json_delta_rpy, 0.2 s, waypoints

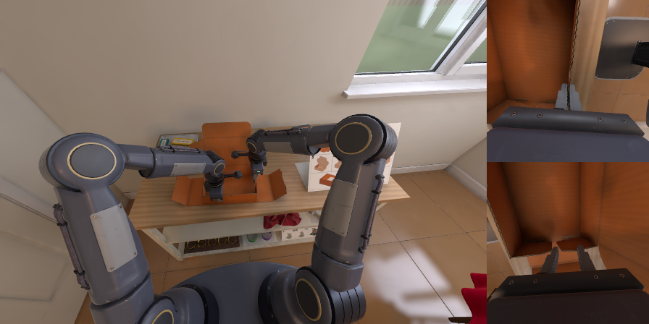R 525 -129 87, 17 -1 -99, 98 -4 17, 37. L 432 41 55, 0 0 -100, -100 6 0, 3. Base. Head -8 47. Camera 52 -11 676, 68 -9 -73, -14 -99 0

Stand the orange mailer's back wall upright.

{"right": {"position": {"x": -14.0, "y": 0.9, "z": -7.4}, "rotation": {"roll": 0.6, "pitch": 7.5, "yaw": 0.0}, "grip": 0.55}, "left": {"position": {"x": 0.9, "y": 0.6, "z": -0.6}, "rotation": {"roll": 0.2, "pitch": 0.0, "yaw": 0.6}, "grip": 0.00}, "base": {"forward": 0.1, "left": 0.2, "turn_left": 0.0}}
